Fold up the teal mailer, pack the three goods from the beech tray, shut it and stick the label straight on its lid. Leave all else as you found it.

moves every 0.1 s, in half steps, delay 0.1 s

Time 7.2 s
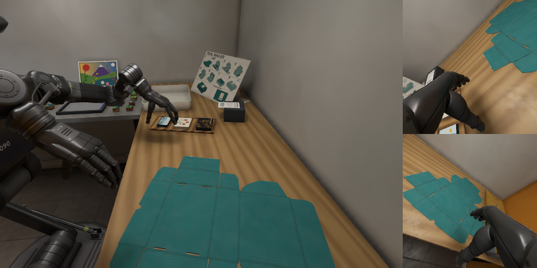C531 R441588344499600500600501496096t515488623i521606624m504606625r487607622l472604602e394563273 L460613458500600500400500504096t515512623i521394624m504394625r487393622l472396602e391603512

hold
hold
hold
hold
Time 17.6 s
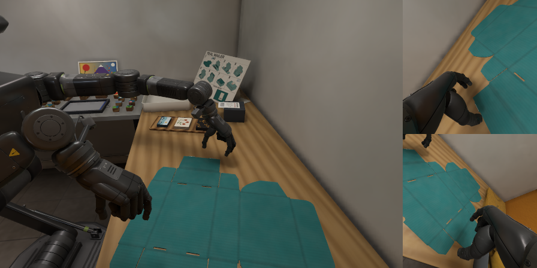C531 R465603325492599487600509505047t515504624i515588624m506544574r490540566l479539560e394571272 L516625422481598505405481523072t515497625i523410626m506409625r490460566l478461559e430571459

R577544445488492504500t498501500i500501500 L496522502t500495500i500501500m500503500r500500499
R577544445488492504500t498500499 L496522502t500502500i500499500m501500500r500500501
R577544445490492506500m500500501 L498522502
R577544447490492506500t501500499 L498522502
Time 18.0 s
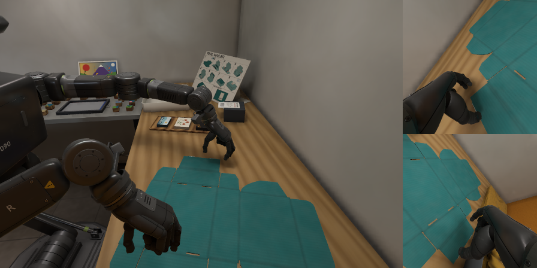C531 R481612314488597479599514509047t514505623i515589624m506544574r490541566l479539559e398573276 L516630422481598505405481523069t515495625i524411626m507411625r490460566l478461559e430574459

R575548447488492504500 L498518502
R569552453488494504500 L496514502
R550564465492496502500 L496510502
R526574484496498500500e516526520 L496510502
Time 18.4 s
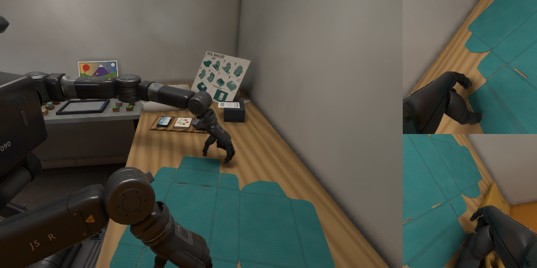C531 R495623304485595472597519512047t515505623i515589624m506544575r490541566l479539559e405577283 L516633422481598505405481523070t515496625i524411626m507411625r490460566l478461559e430576459

R508572496498498498500e506526510 L496512502
R498556502 L494510500
R486532514 L484504504
R474510526 L472500508
